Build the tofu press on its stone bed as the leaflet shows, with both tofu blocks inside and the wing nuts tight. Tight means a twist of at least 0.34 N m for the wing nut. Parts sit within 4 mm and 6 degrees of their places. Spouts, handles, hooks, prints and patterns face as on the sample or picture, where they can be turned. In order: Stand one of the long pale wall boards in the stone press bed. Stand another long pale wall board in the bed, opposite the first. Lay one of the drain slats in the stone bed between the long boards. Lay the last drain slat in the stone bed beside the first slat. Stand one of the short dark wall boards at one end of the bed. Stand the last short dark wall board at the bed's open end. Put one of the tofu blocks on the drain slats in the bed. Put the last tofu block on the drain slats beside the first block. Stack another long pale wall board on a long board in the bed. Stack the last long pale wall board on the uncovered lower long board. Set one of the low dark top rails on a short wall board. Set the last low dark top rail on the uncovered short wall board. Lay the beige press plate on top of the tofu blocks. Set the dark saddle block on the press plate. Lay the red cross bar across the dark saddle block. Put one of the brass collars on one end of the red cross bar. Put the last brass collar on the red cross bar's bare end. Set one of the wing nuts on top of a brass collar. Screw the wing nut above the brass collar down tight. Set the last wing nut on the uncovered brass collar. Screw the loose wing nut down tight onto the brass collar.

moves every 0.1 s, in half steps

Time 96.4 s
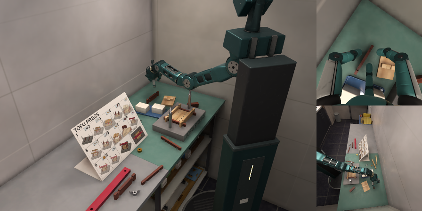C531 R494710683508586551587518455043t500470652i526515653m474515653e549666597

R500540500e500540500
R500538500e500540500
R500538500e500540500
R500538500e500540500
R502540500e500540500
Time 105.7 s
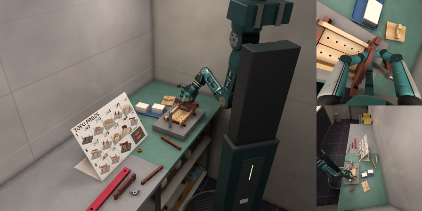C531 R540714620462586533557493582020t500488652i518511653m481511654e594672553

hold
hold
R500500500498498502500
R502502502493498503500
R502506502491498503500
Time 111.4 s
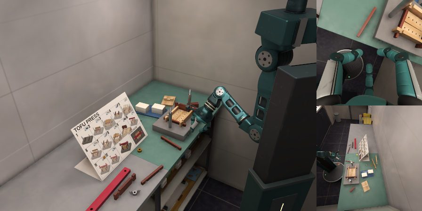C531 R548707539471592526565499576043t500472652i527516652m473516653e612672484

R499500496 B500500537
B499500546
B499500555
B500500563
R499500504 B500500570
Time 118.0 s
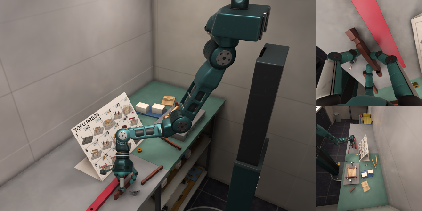C531 R458736470500600500506500600033t500468652i509505653m473516653e523664495

Ri493496497
Ri490494495
Ri488493493
Rt500501500i486492491
Ri485491490
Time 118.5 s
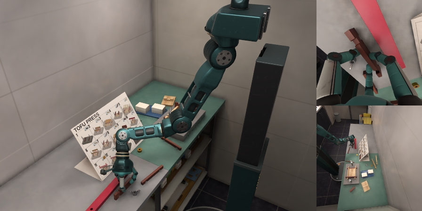C531 R458736470500600500506500600032t500468652i507504652m472516653e523664495

R500496500i485491489
R500482500
R501466502
R502450508500502500500
R508438521499506498500
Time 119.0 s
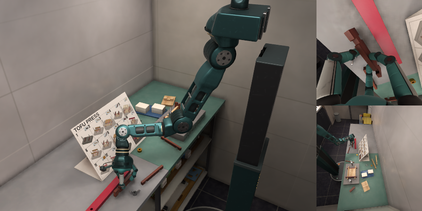C531 R458729470500600500506500600032t500467653i506504652m472516653e525665495

R519438547499518498500
R530442573500528496500
R535446589498534497500
R535448593497536499500
R536450595498536501500
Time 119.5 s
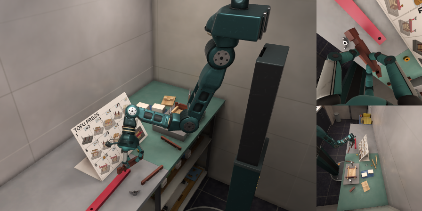C531 R465714489501600498530502595032t500467653i506504652m472516653e535669502

R535452593498538501500
R535452593499538503500
R535450593500538504500
R535450593500538504500
R535450593501538506500
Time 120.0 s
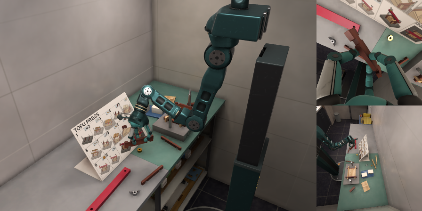C531 R475700514496600496561505579032t500467653i506504652m472516653e543671506

R536452595501536506500
R538454594502536508500
R538456594504536507500
R540458593504534507500
R543462593505532504500
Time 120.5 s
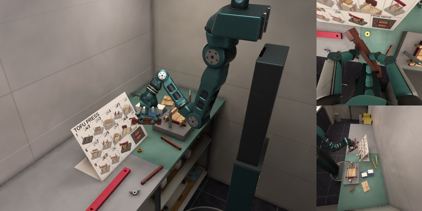C531 R485688539488599500583510555032t500467653i506504652m472516653e546671512

R546466596505532504500
R550470594507532503500
R552476593505530501500
R556482592502530499500
R562490591501530497500
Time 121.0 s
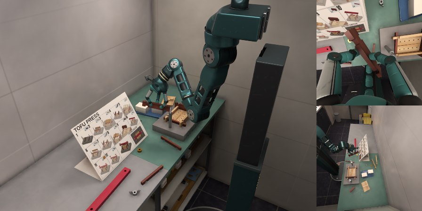C531 R499681564486599507595511530032t500467653i506504652m472516653e547669521

R566502589500530496500
R569514582497528495500
R571532574491526494500
R567550565489524493500
R559574546486522492500
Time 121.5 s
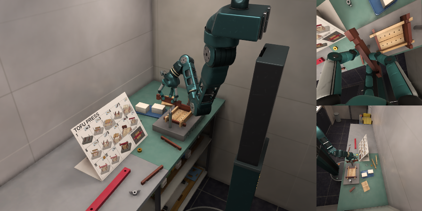C531 R517687585493600503600507505032t500467653i506504652m472516653e552667530

R546590530484518493500
R532596514488510496500
R516592504493506497500
R508572498
R503548498
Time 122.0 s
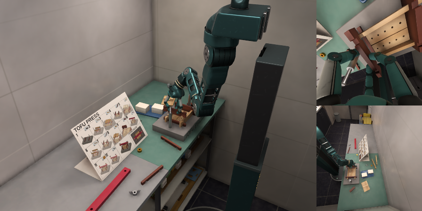C531 R525710589496600494600504494032t500467653i506504652m472516653e555668527

R500522500
hold
hold
hold
R502504499497500502500
R502510499496500505500
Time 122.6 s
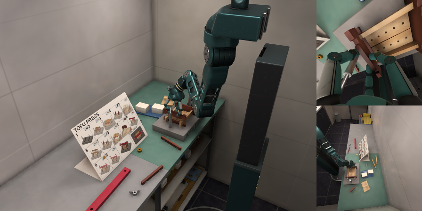C531 R525713589496600494600504494032t500467653i506504652m472516653e555668527

R502514499496500505500
R502518499
R501520502
R500518500
R500516500
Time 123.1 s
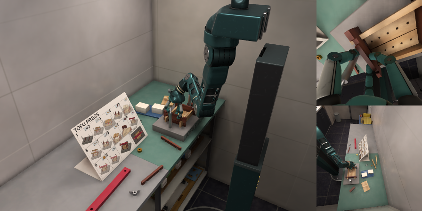C531 R525718588494599492600506494032t500467653i506504652m472516653e555668527

R500514500
R500510500
hold
hold
hold
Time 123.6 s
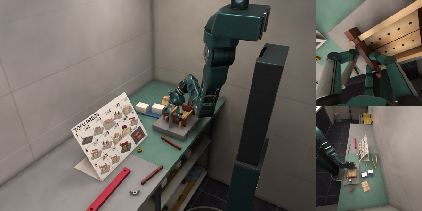C531 R525720589494599492600506494032t500467653i506504652m472516653e555668527

Rt500485500i509505500m487508500
Rt500478499m486508500
Rt500478498i509505499m486508499
Rt500495499i509505500m495503499
Rt500507500i504503501m502499499
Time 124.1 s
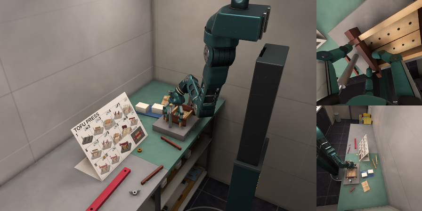C531 R525720589494599492600506494064t500446651i516509650m458524652e555668527

Rt500511501i502501502m505497500
Rt500508501
Ri499499501
hold
hold
hold
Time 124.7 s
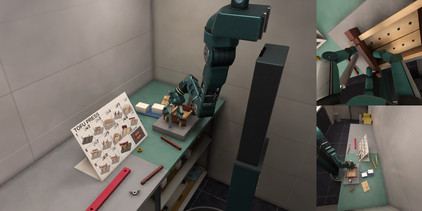C531 R525720588494599492600506494054t500457653i517510653m463521652e555668527

R500490500
R500478500
R500466500
R500462500
R500468500
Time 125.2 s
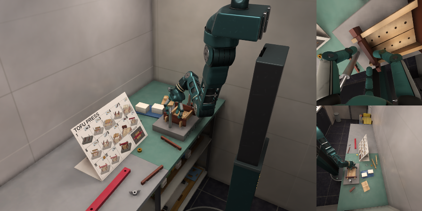C531 R525714588493599492600506494054t500457653i517510653m463521652e555668527

R500478500
R500488500
hold
hold
hold
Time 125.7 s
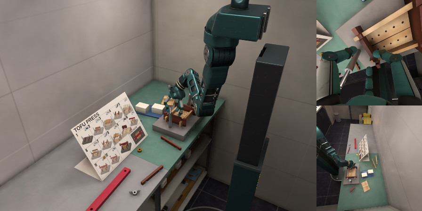C531 R525711588494599492600506494054t500457653i517510653m463521652e555668528

R492488510505500497500i520511500
R482476520510500494500t500495500i524514500m496503500
R466468540515500491500t500489500i526515499m491505500
R450466556522498487500t500485500i520512499m487508500
R439462565526498484500t500485500i516509500m486508500
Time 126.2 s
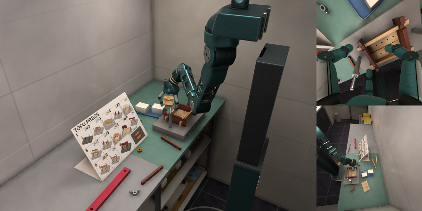C531 R517704599502600506600498496093t500444653i547527653m453527653e551665532

R433462566526498484500i510506500
R431460568526496484500
R430460566524496485500
R430462566522498487500
R430462566522498487500
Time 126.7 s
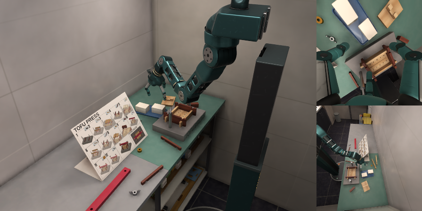C531 R499693617516595527599485496109t500437653i554531653m446531652e538657544

R431464568521500485500
R432466569523500484500
R433464571526498484500
R435464570527498483500
R440468562528496485500
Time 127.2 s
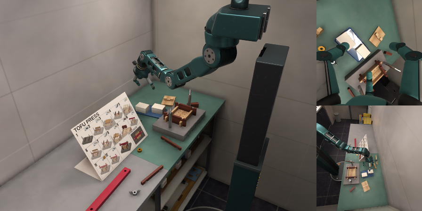C531 R482684636530583547595471492109t500437653i554531653m445531652e521641554

R447472551528494488500
R461478535521494492500
R476486522513496494500
R489494509508496498500
hold
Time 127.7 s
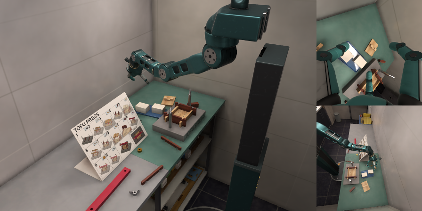C531 R474679643532574559594466491109t500437653i554531653m445531652e513631556

hold
hold
hold
R503502501
hold
hold
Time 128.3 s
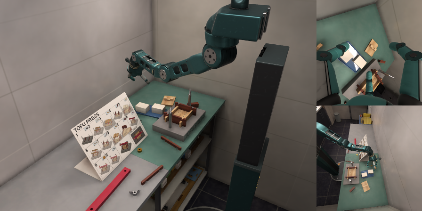C531 R475679644532574559594466491109t500437653i554531653m445531652e514632556

hold
R500504500
R500512500e498510501
R500524500e500524500
R500538500e500536500
R500548500e500540500
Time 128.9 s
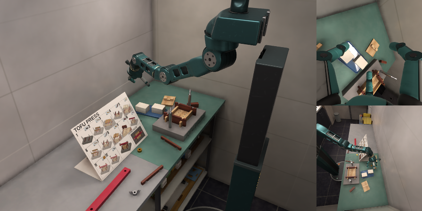C531 R475685644532574559594466491109t500437653i554531653m445531652e514637556

R500548500e500540500
R500542500e498538501
R500540500e498538501
R500536500e500538500
R500534500e500538500
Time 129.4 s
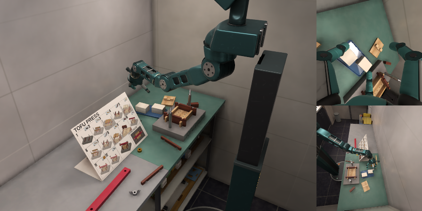C531 R475696644532574559594466491109t500437653i554531653m445531652e514647556

R500538500e500538500
R500538500e500540500
R500538500e500540500
R499538498e500540500
R499538498e500538500
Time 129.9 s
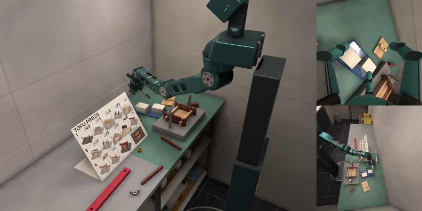C531 R475706644532574559594466491109t500437653i554531653m445531652e514657556

R500538500e500538500
R500538500e500538500
R500536500e500538500
R500532500e500538500
R502524499e500538500
